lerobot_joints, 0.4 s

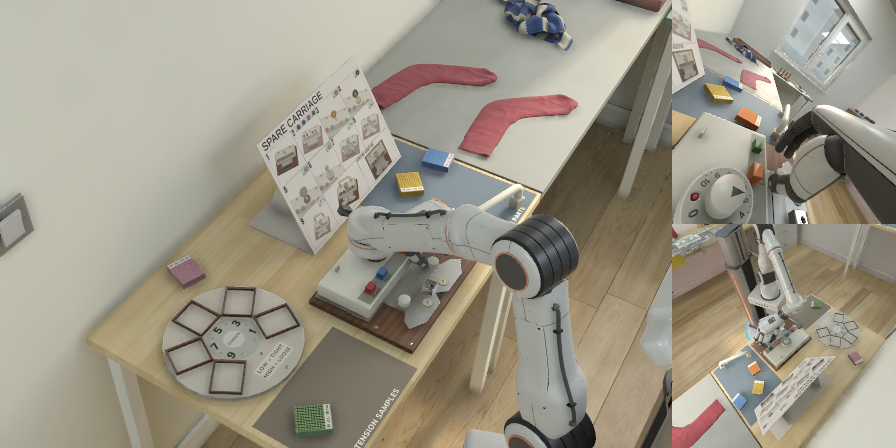R joints 40 12 116 -86 82 99, 296 -469 54, -20 -25 -95, -60 -73 32, 40, tips 21 33 177, 34 94 178, 9 94 178, -14 57 93, -31 55 84. Torso joints 331. Base. Camera 277 847 1391, 12 -71 -70, -98 -19 1
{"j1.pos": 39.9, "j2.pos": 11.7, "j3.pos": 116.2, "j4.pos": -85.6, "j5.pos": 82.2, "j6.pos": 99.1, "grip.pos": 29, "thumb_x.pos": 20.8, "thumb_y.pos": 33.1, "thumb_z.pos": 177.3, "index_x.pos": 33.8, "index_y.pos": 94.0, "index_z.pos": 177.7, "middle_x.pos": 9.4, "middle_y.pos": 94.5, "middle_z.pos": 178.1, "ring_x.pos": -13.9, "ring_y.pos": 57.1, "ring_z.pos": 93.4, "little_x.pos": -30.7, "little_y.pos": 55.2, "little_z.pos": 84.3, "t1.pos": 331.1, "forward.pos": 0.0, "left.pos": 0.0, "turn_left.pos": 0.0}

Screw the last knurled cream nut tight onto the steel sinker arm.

{"j1.pos": 39.7, "j2.pos": 11.5, "j3.pos": 116.3, "j4.pos": -85.6, "j5.pos": 82.5, "j6.pos": 99.0, "grip.pos": 15, "thumb_x.pos": 23.6, "thumb_y.pos": 52.5, "thumb_z.pos": 173.0, "index_x.pos": 33.7, "index_y.pos": 93.5, "index_z.pos": 177.7, "middle_x.pos": 9.4, "middle_y.pos": 94.1, "middle_z.pos": 177.6, "ring_x.pos": -13.9, "ring_y.pos": 57.8, "ring_z.pos": 93.0, "little_x.pos": -30.3, "little_y.pos": 55.2, "little_z.pos": 84.1, "t1.pos": 331.0, "forward.pos": 0.0, "left.pos": 0.0, "turn_left.pos": 0.0}
